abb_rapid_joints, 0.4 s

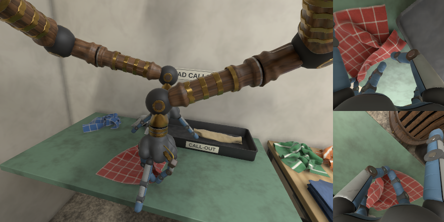R joints 31 75 -130 123 53 -68 20, 398 -65 50, -1 0 -100, 9 100 0, 0, tips 0 -8 179, 128 0 172, -1 10 181, -116 0 177. L joints 21 68 -104 92 67 -78 -93, 614 -32 92, 0 0 -100, 98 18 0, 24, tips 0 22 179, 145 0 158, 0 -22 179, -146 0 158. Torso joints 477. Base. Camera -42 -196 485, 90 22 -36, 26 -96 6
T_ROB_R: MoveAbsJ [31.2,74.7,-129.7,123.2,53.2,-68.3,19.8], vmax, fine, tool0;
T_ROB_R: g_MoveTo 0.0;
T_ROB_R: Set_thumb [0.0,-8.0,179.0];
T_ROB_R: Set_index [128.1,0.0,171.7];
T_ROB_R: Set_middle [-0.7,10.5,180.9];
T_ROB_R: Set_ring [-115.9,0.0,176.7];
T_ROB_L: MoveAbsJ [20.7,68.4,-104.2,92.3,66.9,-77.7,-92.9], vmax, fine, tool0;
T_ROB_L: g_MoveTo 24.1;
T_ROB_L: Set_thumb [0.0,21.6,178.9];
T_ROB_L: Set_index [145.1,-0.1,157.7];
T_ROB_L: Set_middle [0.0,-22.1,179.1];
T_ROB_L: Set_ring [-145.6,0.1,158.0];
Set_torso [477.0];
Set_base [0.0,0.0,0.0];

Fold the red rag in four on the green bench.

T_ROB_R: MoveAbsJ [31.2,74.7,-129.8,123.1,53.2,-68.3,19.8], vmax, fine, tool0;
T_ROB_R: g_MoveTo 0.4;
T_ROB_R: Set_thumb [0.0,3.3,172.8];
T_ROB_R: Set_index [129.4,0.0,171.5];
T_ROB_R: Set_middle [-0.1,-8.9,169.2];
T_ROB_R: Set_ring [-116.0,0.0,176.3];
T_ROB_L: MoveAbsJ [25.3,69.8,-103.5,98.2,67.4,-80.3,-84.3], vmax, fine, tool0;
T_ROB_L: g_MoveTo 31.0;
T_ROB_L: Set_thumb [0.0,25.7,178.9];
T_ROB_L: Set_index [145.7,-0.1,157.2];
T_ROB_L: Set_middle [0.0,-25.1,179.1];
T_ROB_L: Set_ring [-146.1,0.1,157.7];
Set_base [0.0,0.1,0.0];
